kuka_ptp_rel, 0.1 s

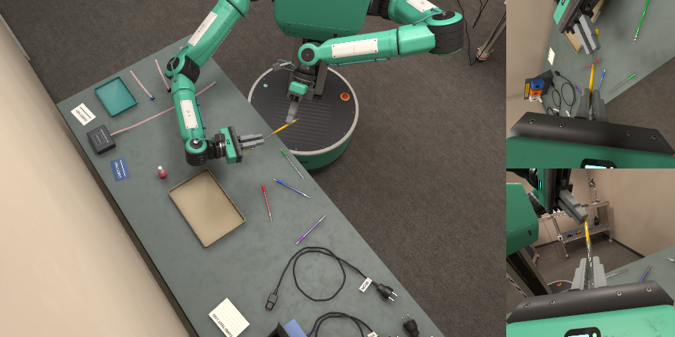R joints 62 32 -50 68 -38 94 -79, 633 -129 151, -45 89 -13, 89 45 -1, 10. L joints 124 16 -110 114 -111 65 3, 578 -40 214, 68 -15 -71, -69 18 -70, 6. Torso joints 533. Camera 1372 -21 1472, -43 -8 -90, -17 99 0

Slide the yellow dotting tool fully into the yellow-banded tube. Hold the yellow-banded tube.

R: GRIP(7.6)
L: PTP_REL {A1 -0.74, A2 -1.09, A3 -0.14, A4 -1.09, A5 -0.50, A6 -0.11, A7 0.27}
L: GRIP(0.0)
